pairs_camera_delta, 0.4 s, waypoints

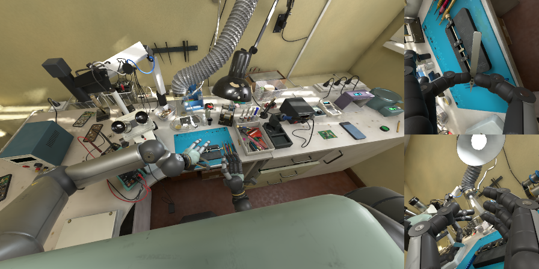R 113 103 604, -29 -96 2, 62 -17 77, 36, tips 0 -28 145, 23 26 146, 0 26 146, -23 26 146. L -17 109 659, 34 4 94, -33 94 8, 3, tips 0 12 128, 23 -85 142, 0 -8 131, -23 -78 145. Camera 1417, 0 -60 -80

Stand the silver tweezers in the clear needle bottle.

R: position x=-8 y=+11 z=+3 rotation rx=+0.2 ry=-0.8 rz=+3.2 grip=+1 thumb thumb_x=+0 thumb_y=+0 thumb_z=+0 index index_x=+0 index_y=+0 index_z=+0 middle middle_x=+0 middle_y=+0 middle_z=+0 ring ring_x=+0 ring_y=+0 ring_z=+0 | L: position x=+34 y=-12 z=-9 rotation rx=-1.2 ry=+1.6 rz=-18.0 grip=-3 thumb thumb_x=+0 thumb_y=-3 thumb_z=-2 index index_x=+0 index_y=+3 index_z=+1 middle middle_x=+0 middle_y=+6 middle_z=-3 ring ring_x=+0 ring_y=+0 ring_z=+0
